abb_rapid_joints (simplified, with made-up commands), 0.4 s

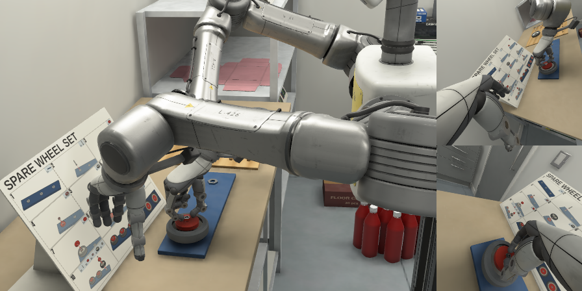R joints 113 24 -106 107 -119 43 -92, 494 124 66, 0 -1 -100, 79 62 0, 5, tips 17 36 122, 18 67 124, 7 47 80, -11 43 71. L joints 57 112 -51 120 124 -51 -23, 501 443 231, 0 0 -100, -71 70 0, 104, tips 9 10 133, 25 -112 135, 6 -113 135, -11 -113 131. Torso joints 653. Base. Camera 190 1121 708, 20 -89 -41, -98 -20 -4
T_ROB_R: MoveAbsJ [113.3,24.1,-105.6,106.7,-119.3,43.2,-91.8], v10, fine, tool0;
T_ROB_R: g_MoveTo 4.6;
T_ROB_R: Set_thumb [17.2,35.7,122.2];
T_ROB_R: Set_index [18.4,66.5,123.8];
T_ROB_R: Set_middle [7.0,46.5,80.1];
T_ROB_R: Set_ring [-10.6,43.5,71.3];
T_ROB_L: MoveAbsJ [57.0,111.5,-50.8,120.5,123.9,-51.0,-22.6], v10, fine, tool0;
T_ROB_L: g_MoveTo 103.7;
T_ROB_L: Set_thumb [8.8,10.0,133.1];
T_ROB_L: Set_index [24.9,-112.5,134.8];
T_ROB_L: Set_middle [6.5,-112.6,135.3];
T_ROB_L: Set_ring [-11.3,-113.2,131.3];
Set_torso [653.4];
Set_base [0.0,0.0,0.0];

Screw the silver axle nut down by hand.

T_ROB_R: MoveAbsJ [113.0,24.3,-105.5,106.6,-119.1,43.0,-91.4], v10, fine, tool0;
T_ROB_R: g_MoveTo 0.0;
T_ROB_R: Set_thumb [18.2,40.7,122.2];
T_ROB_R: Set_index [19.4,61.5,123.8];
T_ROB_R: Set_middle [6.9,46.6,80.4];
T_ROB_R: Set_ring [-10.6,43.5,71.4];
T_ROB_L: MoveAbsJ [57.0,111.5,-50.8,120.5,123.8,-51.0,-22.5], v10, fine, tool0;
